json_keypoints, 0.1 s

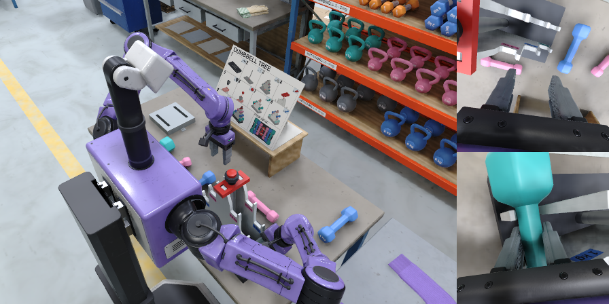R 304 -219 78, -31 47 -82, 0 87 50, 31. L 347 39 312, 0 0 -100, -10 99 0, 50. Base. Camera -186 -661 1181, 45 56 -70, 77 -64 -1
{"right": {"points": [341.2, -275.4, 177.0, 303.8, -240.6, 65.5, 303.8, -196.6, 90.8]}, "left": {"points": [347.2, 38.7, 431.5, 343.4, 73.7, 311.6, 350.7, 3.8, 311.5]}, "base": [0.0, 0.0, 0.000]}

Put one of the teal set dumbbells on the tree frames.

{"right": {"points": [340.6, -274.9, 177.9, 303.1, -246.6, 62.7, 303.2, -189.6, 95.4]}, "left": {"points": [345.9, 39.7, 431.7, 342.3, 74.6, 311.7, 349.5, 4.6, 311.7]}}
